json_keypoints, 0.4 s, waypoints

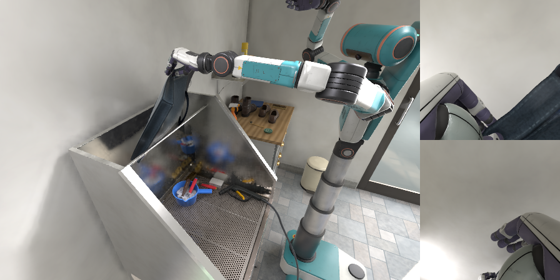R 370 -60 1869, 6 99 14, 100 -5 -7, 93, tips 15 -10 122, 21 103 119, 4 105 123, -13 105 119, -28 101 98. L 708 482 1621, 76 0 -66, -66 1 -76, 0, tips 14 -37 121, 18 -54 121, 2 -50 124, -12 -46 119, -28 -50 106. Camera 249 1097 1802, 38 -75 -54, -90 -44 -1
{"right": {"points": [362.5, -178.3, 1852.0, 313.5, -56.8, 1872.5, 426.2, -62.7, 1864.9], "thumb": [14.9, -9.7, 122.0], "index": [21.3, 103.4, 119.1], "middle": [3.9, 105.1, 122.9], "ring": [-12.5, 105.4, 119.5], "little": [-28.4, 101.5, 98.4]}, "left": {"points": [617.0, 481.6, 1699.3, 701.0, 482.0, 1613.1, 714.2, 481.8, 1628.2], "thumb": [13.9, -37.2, 121.2], "index": [18.1, -53.8, 120.6], "middle": [1.7, -49.9, 124.4], "ring": [-12.2, -46.0, 118.9], "little": [-27.5, -49.9, 106.1]}}

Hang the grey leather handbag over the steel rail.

{"right": {"points": [362.2, -179.0, 1851.9, 313.2, -57.4, 1872.5, 425.9, -63.4, 1864.9]}, "left": {"points": [589.9, 480.1, 1625.3, 670.6, 480.2, 1535.9, 684.2, 480.1, 1550.5], "thumb": [19.3, -68.0, 104.7], "index": [19.5, -40.2, 115.6], "middle": [5.6, -37.3, 117.6], "ring": [-11.6, -43.6, 117.8], "little": [-27.5, -49.7, 106.5]}}
